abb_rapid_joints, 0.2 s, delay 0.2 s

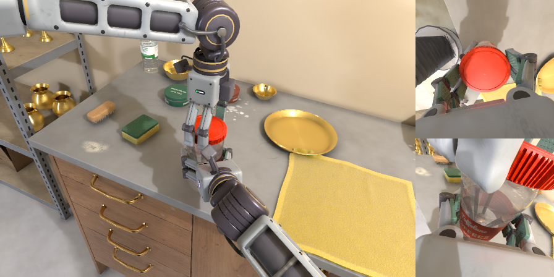R joints 50 45 -68 108 -158 26 -139, 665 -21 992, 72 61 -33, 65 -76 1, 77. L joints 111 5 -116 61 -60 81 -39, 661 -23 1079, 0 1 -100, 100 3 0, 88. Torso joints 372. Camera 201 -215 1480, 71 28 -65, 41 -91 5
T_ROB_R: MoveAbsJ [49.9,44.7,-67.9,107.9,-157.6,26.2,-138.7], vmax, fine, tool0;
T_ROB_R: g_MoveTo 77.2;
T_ROB_L: MoveAbsJ [111.2,4.9,-115.8,61.2,-60.0,81.2,-38.9], vmax, fine, tool0;
T_ROB_L: g_MoveTo 87.7;
Set_torso [372.1];

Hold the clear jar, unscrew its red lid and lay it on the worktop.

T_ROB_R: MoveAbsJ [50.0,44.6,-68.1,107.7,-157.3,26.4,-138.6], vmax, fine, tool0;
T_ROB_R: g_MoveTo 65.8;
T_ROB_L: MoveAbsJ [113.8,3.4,-120.5,61.0,-55.1,79.1,-1.2], vmax, fine, tool0;
T_ROB_L: g_MoveTo 77.7;
